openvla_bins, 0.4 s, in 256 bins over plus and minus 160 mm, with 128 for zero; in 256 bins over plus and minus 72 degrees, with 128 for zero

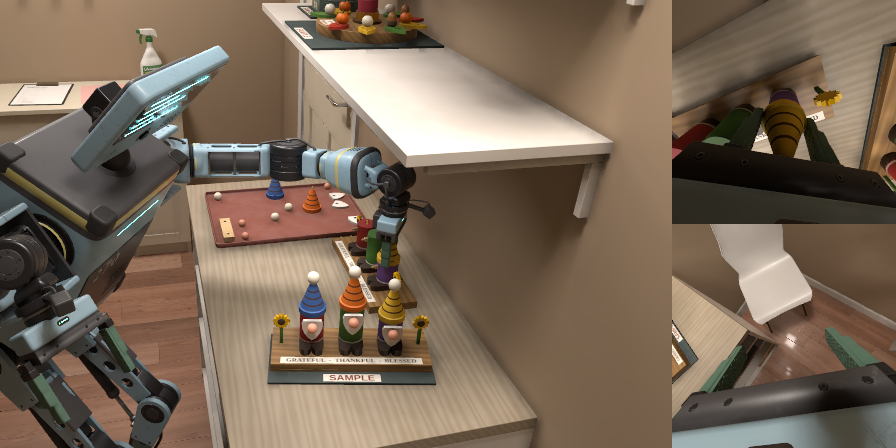R -343 233 909, 46 87 16, -48 40 -78, 110. L 130 79 1582, -5 88 47, -33 43 -84, 57. Base. Camera 920, 5 -88 -48

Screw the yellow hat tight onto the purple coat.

128 128 128 128 128 128 255 128 128 128 124 205 169 123 128 128 128
